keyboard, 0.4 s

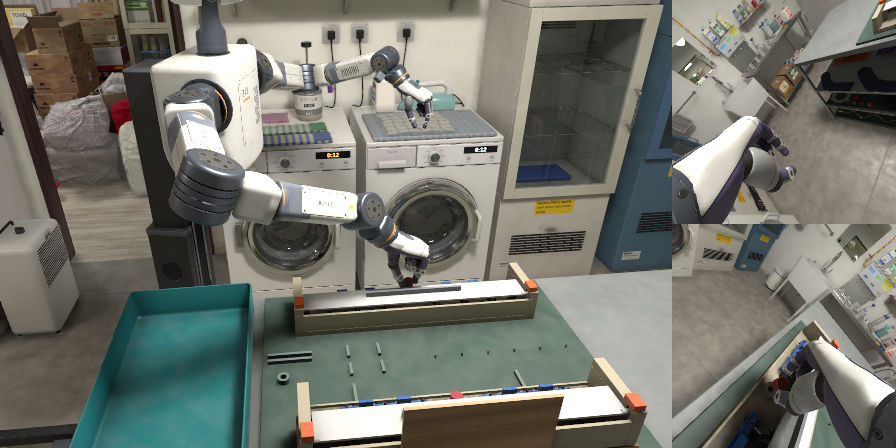R 149 648 944, 8 100 -5, 93 -5 36, 6, tips 15 33 124, 15 62 125, 6 45 62, -10 43 55, -22 42 51. L 254 503 1584, 12 99 -1, -89 11 44, 7, tips 15 -31 124, 15 -62 125, 6 -43 74, -10 -40 66, -22 -39 59. Camera 717, -1 47 88, 100 1 0

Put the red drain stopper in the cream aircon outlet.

R> f4 s2 i1 j1 x6
